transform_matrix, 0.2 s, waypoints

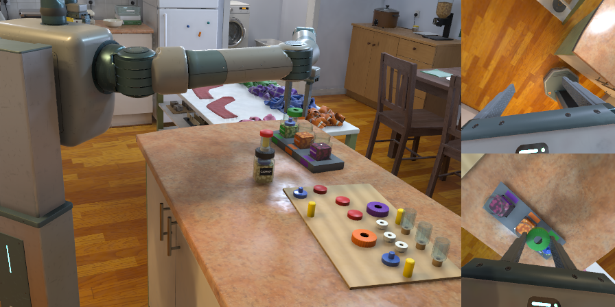R 697 -483 149, -1 0 -100, 15 99 0, 60. L 458 312 305, 0 0 -100, 0 -100 0, 128. Base. Camera -928 -935 668, 85 36 -39, 41 -91 5
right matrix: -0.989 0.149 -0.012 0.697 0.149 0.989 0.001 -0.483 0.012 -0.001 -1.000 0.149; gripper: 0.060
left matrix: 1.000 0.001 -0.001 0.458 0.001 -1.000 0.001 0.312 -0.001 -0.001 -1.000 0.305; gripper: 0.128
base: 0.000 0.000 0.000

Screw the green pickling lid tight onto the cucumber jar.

right matrix: -0.996 0.089 -0.004 0.750 0.089 0.996 0.000 -0.453 0.004 0.000 -1.000 0.140; gripper: 0.050
left matrix: 1.000 0.001 0.000 0.458 0.001 -1.000 -0.001 0.312 0.000 0.001 -1.000 0.305
